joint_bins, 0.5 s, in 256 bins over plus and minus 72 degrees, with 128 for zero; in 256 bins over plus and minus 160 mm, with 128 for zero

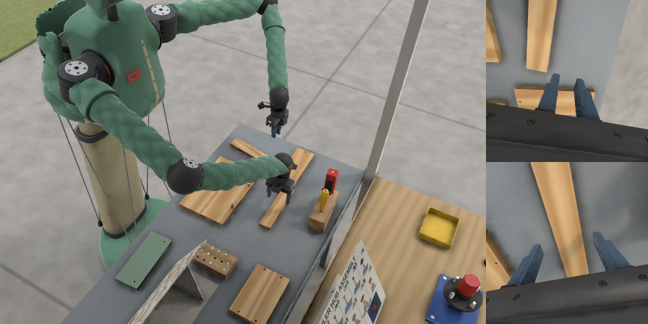R joints 81 16 -113 86 -97 64 -17, 763 65 69, 0 0 -100, 100 1 0, 75. L joints 83 66 -112 120 72 -67 48, 598 361 133, 0 0 -100, 18 98 0, 23. Torso joints 851. Base. Camera 1259 -1173 1612, -34 62 -71, 87 49 2

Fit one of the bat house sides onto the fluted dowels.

122 126 126 122 125 124 126 174 128 128 128 128 128 128 128 54 128 128 128 128
